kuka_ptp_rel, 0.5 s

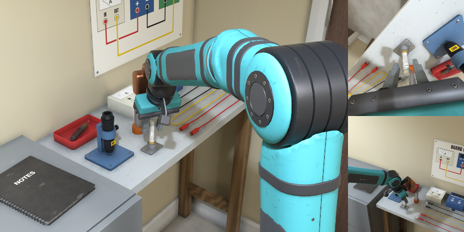R joints 47 7 108 3 44 -7, 554 -519 69, 28 -24 -93, 67 74 1, 33. Camera 83 458 723, 33 -80 -50, -92 -40 3

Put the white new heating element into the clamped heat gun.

PTP_REL {A1 0.01, A2 0.09, A3 -0.11, A4 0.01, A5 0.11, A6 -0.01}
GRIP(1.4)
